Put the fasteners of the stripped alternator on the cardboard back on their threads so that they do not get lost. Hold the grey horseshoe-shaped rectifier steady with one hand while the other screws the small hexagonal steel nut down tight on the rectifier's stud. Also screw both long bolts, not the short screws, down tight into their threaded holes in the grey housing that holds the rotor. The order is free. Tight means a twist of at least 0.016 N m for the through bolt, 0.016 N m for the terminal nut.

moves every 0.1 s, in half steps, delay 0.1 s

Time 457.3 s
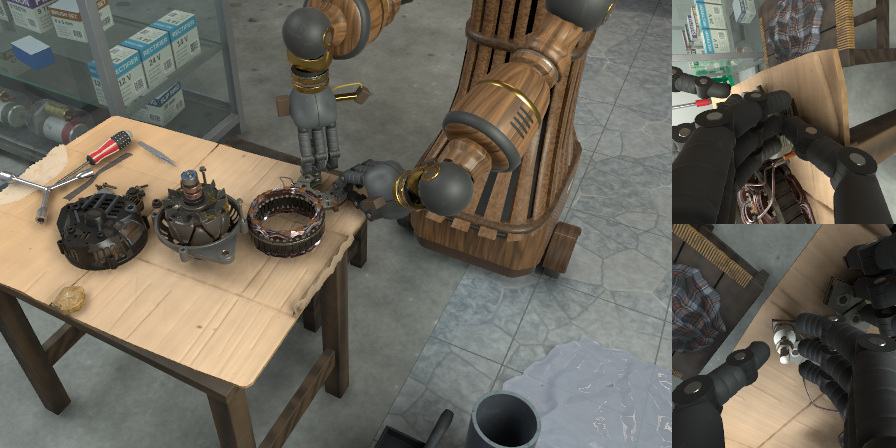C543 R486673479500600500536500407022t500479645i523518646m500519646r477519646e527624553 L503679463445554564534584458000t500507644i523496646m500493647r477492648e585602478

R501500498500402500500
R500500500500402500500
R498500499500402500500
R499500497500402500500
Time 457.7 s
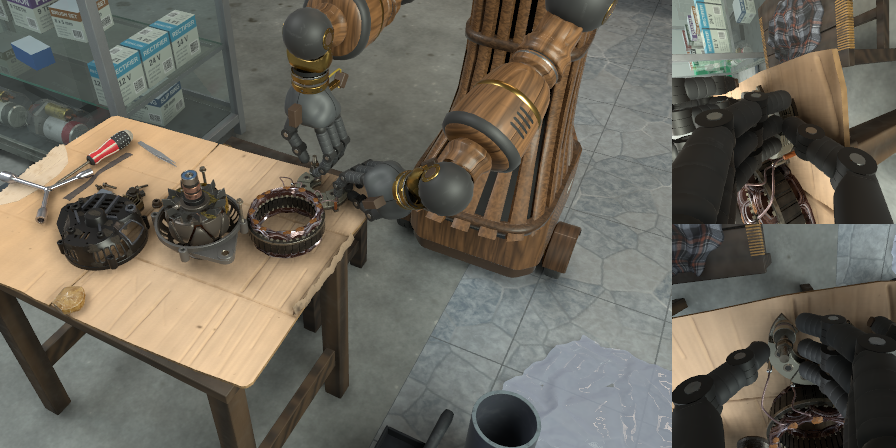C543 R486673478500600500590500457022t500479645i523518646m500519646r477519646e527624553 L503679463445554564534584458000t500507644i523496646m500493647r477492648e585602478

R501498498500402500500
R500498500500428500500
R500500500500468500500
hold
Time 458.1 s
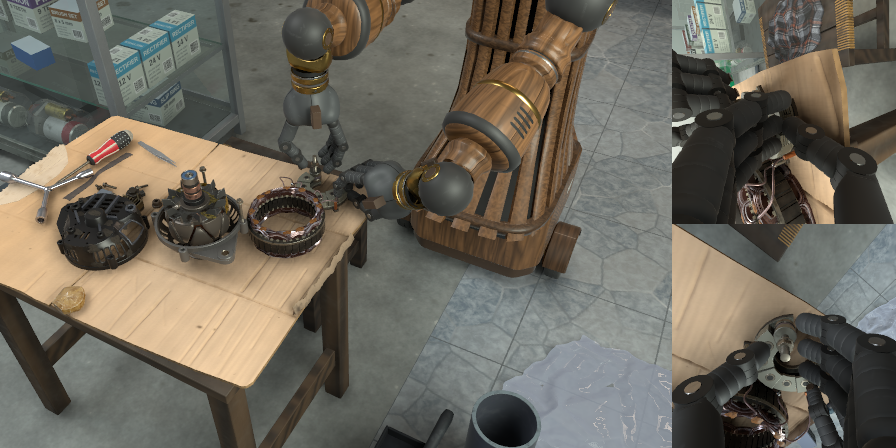C543 R486673478500600500597500523022t500479645i523518646m500519646r477519646e527624553 L503679463445554564534584458000t500507644i523496646m500493647r477492648e585602478

hold
Ri500499500
Rt500504500i500495500m500495500r500496500
hold
Rt500504500i500495500m500495500r500496500
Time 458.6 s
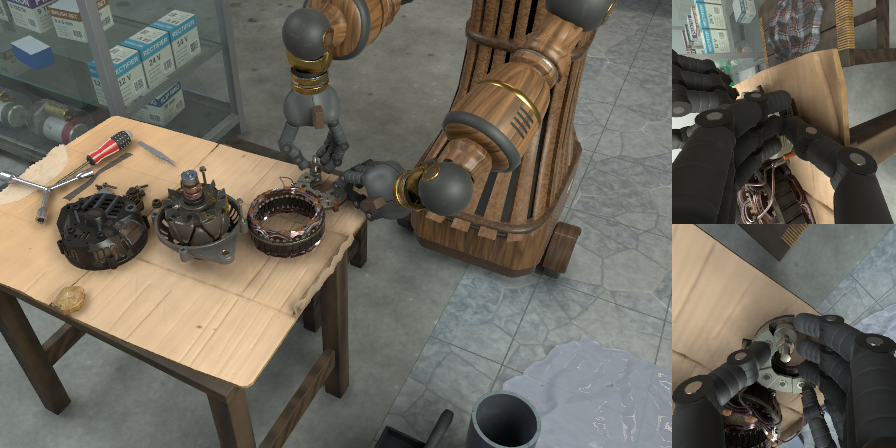C543 R486673478500600500596500526018t500481645i523516647m500517647r477517646e527624553 L503679463445554564534584458000t500507644i523496646m500493647r477492648e585602478

Rt500504500i500495500m500495500r500496500
Rt500504500i500495500m500498500r500496500
Rt500504500i500495500m500500499r500496500
Rt500504500i500495500m500500499r500495500
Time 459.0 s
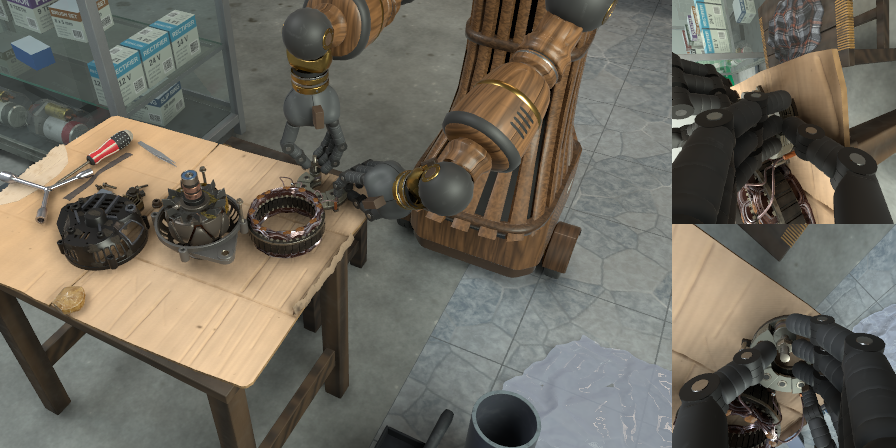C543 R486673478500600500597500526011t500485645i523510647m500514647r477513646e527624553 L503679463445554564534584458000t500507644i523496646m500493647r477492648e585602478

Rt500504500i500495500r500495500
Rt500499500i500496500r500495500
Rr500495500
Rt500503499r500500499
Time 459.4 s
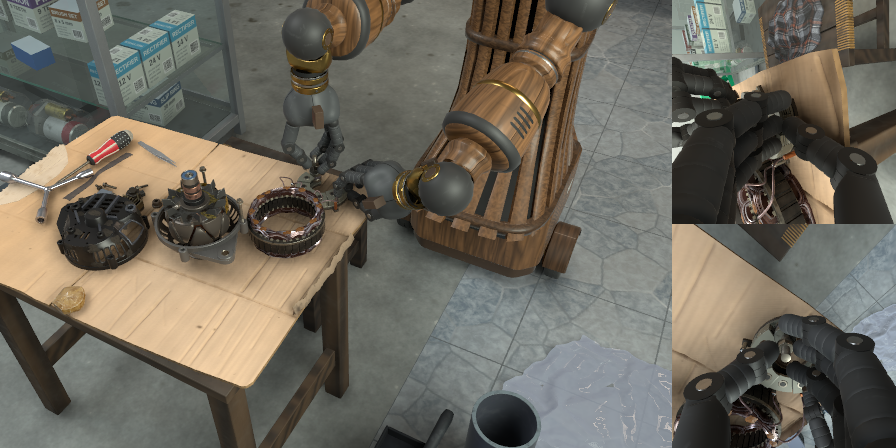C543 R486673478500600500597500526011t500486645i523505647m500515647r477507647e527624553 L503679463445554564534584458000t500507644i523496646m500493647r477492648e585602478

Rt500507498i500498499m500497499r500500499
Rt500510497i500497498m500496499r500499499
Rt500508497m500495498r500498499
R500498500500526500500i500498499m500494498
